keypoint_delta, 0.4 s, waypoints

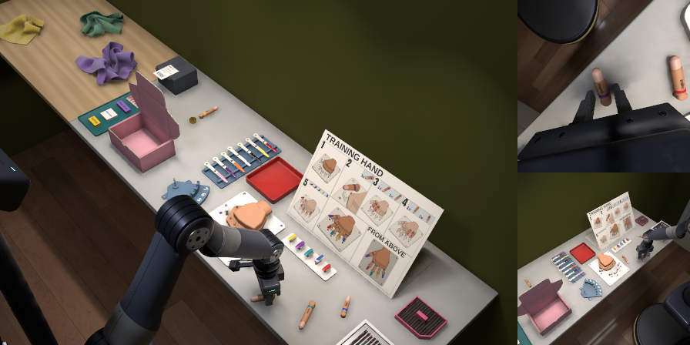R 11 1428 909, 0 100 0, -26 0 97, 35. Base. Camera 1444, -1 72 70, 100 1 0

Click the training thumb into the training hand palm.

R499500500493501534511501467
